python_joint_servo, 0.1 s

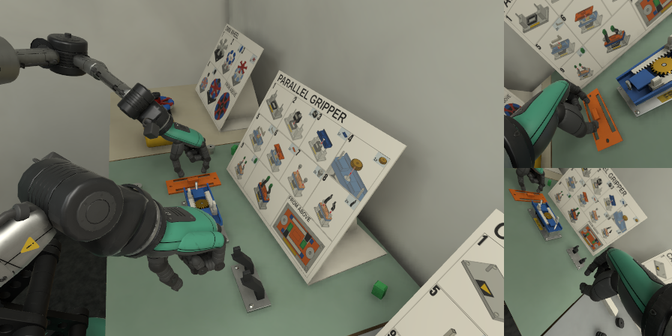R joints -9 82 26 131 85 -65 9, 421 -272 982, 0 0 -100, 87 50 0, 7, tips 15 31 124, 15 63 125, 7 44 74, -10 40 66, -21 39 60. L joints 83 56 -89 122 40 -72 75, 494 149 863, 1 1 -100, -100 -2 -1, 26, tips 15 -18 124, 15 -75 126, 6 -44 74, -10 -40 66, -22 -40 59. Torso joints 227. Base. Camera 405 -578 1342, 27 79 -55, 95 -31 2
right.servo_j([-0.154, 1.428, 0.460, 2.290, 1.479, -1.143, 0.152])
right.gripper.move(0.007)
right.move_thumb(0.015, 0.031, 0.124)
right.move_index(0.015, 0.063, 0.125)
right.move_middle(0.007, 0.044, 0.074)
right.move_ring(-0.010, 0.040, 0.066)
right.move_little(-0.021, 0.039, 0.060)
left.servo_j([1.448, 0.984, -1.553, 2.132, 0.706, -1.263, 1.304])
left.gripper.move(0.026)
left.move_thumb(0.015, -0.018, 0.124)
left.move_index(0.015, -0.075, 0.126)
left.move_middle(0.006, -0.044, 0.074)
left.move_ring(-0.010, -0.040, 0.066)
left.move_little(-0.022, -0.040, 0.059)
torso.move(0.227)
base.move(0.000, 0.000, 0.000)

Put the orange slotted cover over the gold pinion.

right.servo_j([-0.154, 1.431, 0.459, 2.289, 1.480, -1.142, 0.153])
left.servo_j([1.445, 0.983, -1.554, 2.130, 0.703, -1.261, 1.305])
left.move_index(0.015, -0.074, 0.126)
left.move_middle(0.006, -0.043, 0.073)
left.move_ring(-0.010, -0.040, 0.065)
left.move_little(-0.021, -0.039, 0.058)
